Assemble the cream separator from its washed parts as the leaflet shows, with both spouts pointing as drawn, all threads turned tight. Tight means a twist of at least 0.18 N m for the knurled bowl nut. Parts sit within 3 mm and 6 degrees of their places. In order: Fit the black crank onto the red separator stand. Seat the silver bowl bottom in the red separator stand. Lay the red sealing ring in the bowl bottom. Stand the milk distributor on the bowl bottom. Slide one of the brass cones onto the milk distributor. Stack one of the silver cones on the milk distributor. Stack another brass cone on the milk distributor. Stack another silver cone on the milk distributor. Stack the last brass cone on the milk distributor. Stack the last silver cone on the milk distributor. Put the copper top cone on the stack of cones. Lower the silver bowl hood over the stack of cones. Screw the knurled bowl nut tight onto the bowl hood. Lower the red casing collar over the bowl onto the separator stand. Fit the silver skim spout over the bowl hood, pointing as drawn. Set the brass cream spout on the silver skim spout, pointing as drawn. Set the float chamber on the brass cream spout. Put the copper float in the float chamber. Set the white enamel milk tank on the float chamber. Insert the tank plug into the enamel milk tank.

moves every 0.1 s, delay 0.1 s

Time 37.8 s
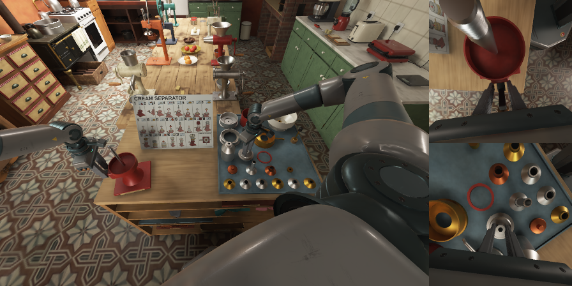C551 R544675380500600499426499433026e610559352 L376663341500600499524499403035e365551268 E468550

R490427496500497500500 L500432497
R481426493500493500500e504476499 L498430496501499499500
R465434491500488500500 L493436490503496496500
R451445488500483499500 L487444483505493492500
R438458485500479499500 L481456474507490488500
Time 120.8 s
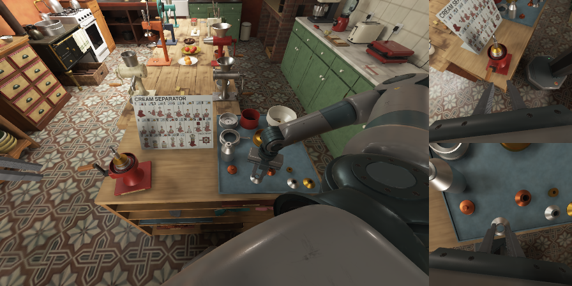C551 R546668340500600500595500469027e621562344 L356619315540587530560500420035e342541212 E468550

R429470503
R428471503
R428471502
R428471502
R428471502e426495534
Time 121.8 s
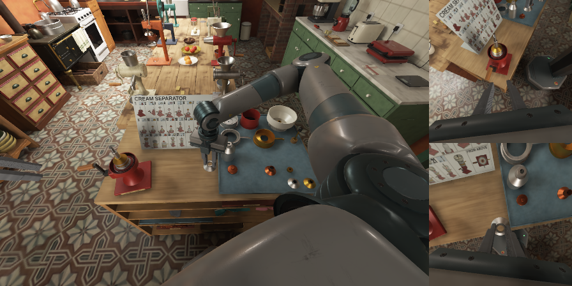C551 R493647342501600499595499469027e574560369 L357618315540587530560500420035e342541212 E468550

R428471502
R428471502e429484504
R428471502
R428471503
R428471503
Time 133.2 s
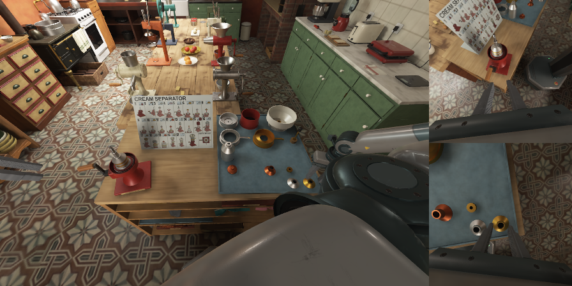C551 R619677340500600500595500469042e652545296 L356618315540587530560500420035e342541213 E468550

hold
hold
R500507499
R501515499
R501519499
R501518499
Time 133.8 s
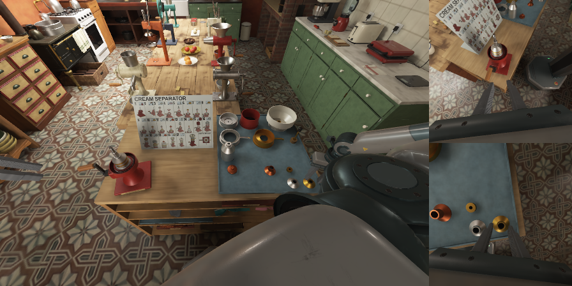C551 R619679340500600500595500469042e652545297 L356618315540587530560500420035e342541213 E468550

R500513499e494502517
Re495499514
R500503498
R500501499
hold
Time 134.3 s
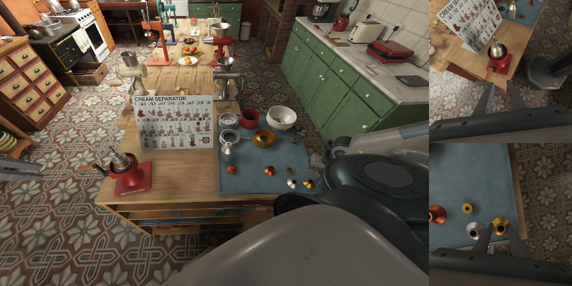C551 R619684340500600500595500469042e650547303 L356619315540587530560500420035e342541212 E468550

R500500499500500500460
R500499499500500500460
R500499499500500500466
hold
R500497499
R498486499
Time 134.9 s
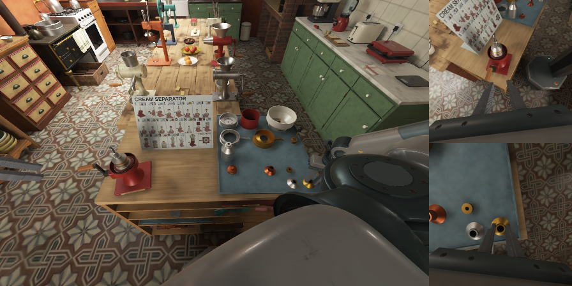C551 R619684340500600500595500469027e650546303 L356619315540587530560500420035e342541212 E468550

R493473500
R479462502
R463456504e504495487
R447460506
R436467509
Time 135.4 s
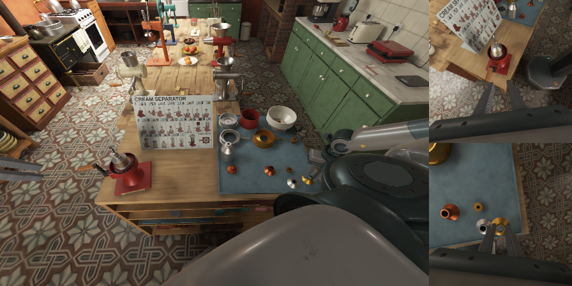C551 R612673341500600500595500469027e651544299 L356619315540587530560500420035e341541213 E468550

R430474510
R427477511
R426478510
R426478509
R427478508
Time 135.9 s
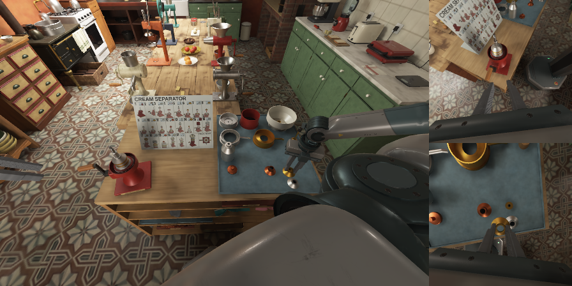C551 R583663346501600500595499469027e646549313 L356619315540587530560500420035e342541212 E468550

R427478509
R427478509
R426479510
R426479509
R426478509e447512559
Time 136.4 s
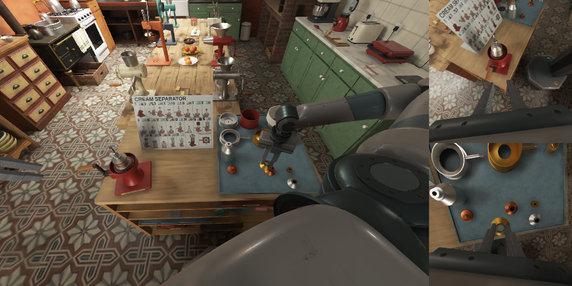C551 R558655349501600500595499469027e636555329 L356619315540587530560500420035e342541212 E468550

R426478509e441508558
R426478508e436504556
R427478507
R426478506
R426478505
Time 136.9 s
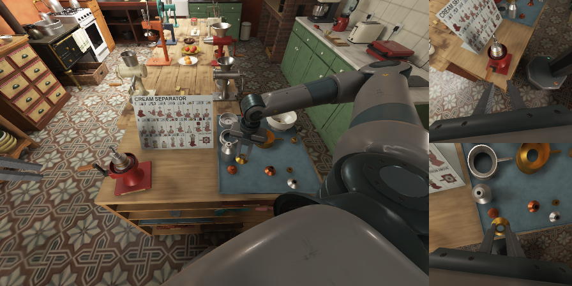C551 R529647353501600500595499469027e614558351 L357619315540587530560500420035e342541212 E468550

R426478503
R426478501
R426478500e424494530
R426478499
R426478498
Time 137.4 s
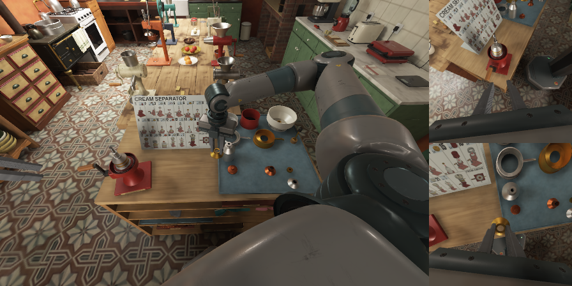C551 R501639354501600499595499469027e586558366 L357619315540587530560500420035e342541212 E468550

R426478496
R426478495
R426478494
R426478494
R427478493e426490499
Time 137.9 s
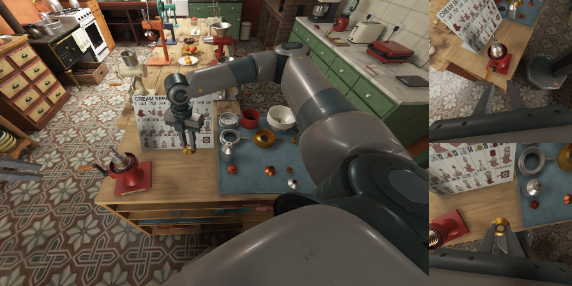C551 R472631353501600499595499469027e557555372 L357618315540586530560500420035e342541211 E468550

R427478493e426487495
R427478493
R427479493
R427478493
R427478493
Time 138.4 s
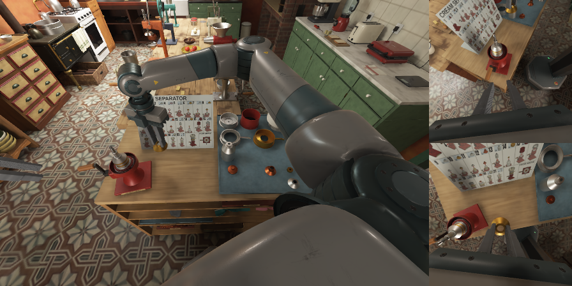C551 R441623350501600499595499469027e523549369 L357619315540586530560500420035e343541211 E468550

R427478493
R427478494
R428478494
R430480494
R439488494
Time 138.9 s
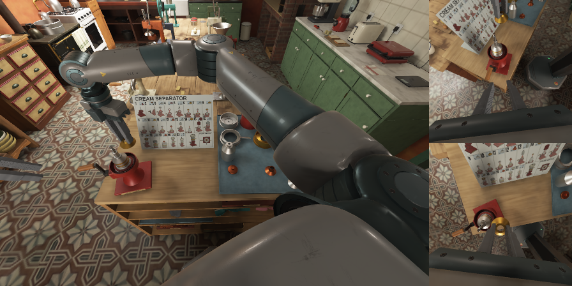C551 R412615348501600499595499469027e497546358 L357619315540586530560500420035e343541211 E468550

R452498495
R469506497
R484510499
R494509500
R500506500
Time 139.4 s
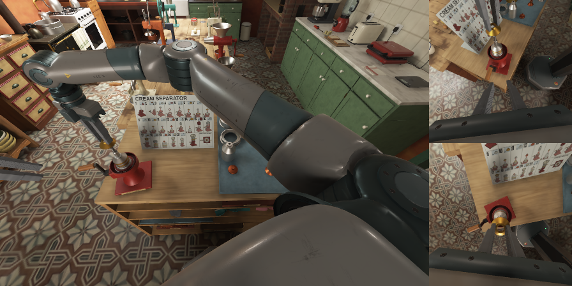C551 R399616347500600500595499469027e485547350 L357619315540586530560500420035e343541212 E468550

hold
hold
hold
R501499499
hold
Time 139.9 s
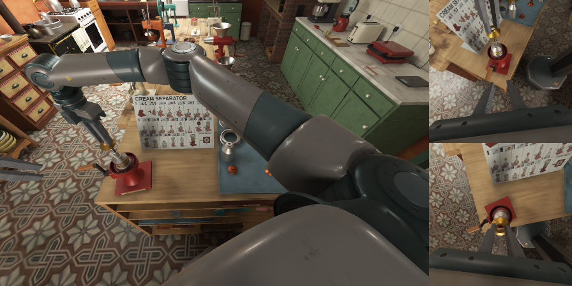C551 R399617347500600500595500469027e485547349 L357619315540586530560500420035e343541212 E468550

hold
hold
hold
R503499500
R504499500
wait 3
R502498499
